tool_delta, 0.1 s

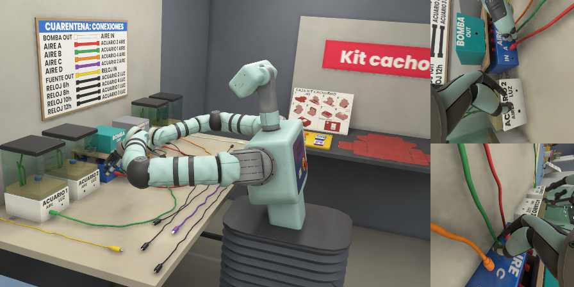R -340 651 1585, -53 74 41, -45 17 -88, 3, tips 12 27 104, 13 50 105, 5 36 59. L -375 585 1402, -49 83 -27, 48 0 -88, 9, tips 13 -24 104, 13 -55 105, 5 -36 62. Base. Camera 1501, 2 30 95, 100 -7 0

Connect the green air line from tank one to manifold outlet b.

R496491485500500500507t501497500i500506500m500500502 L486527509496502495499t500500500i500500500m500500500 B500500500
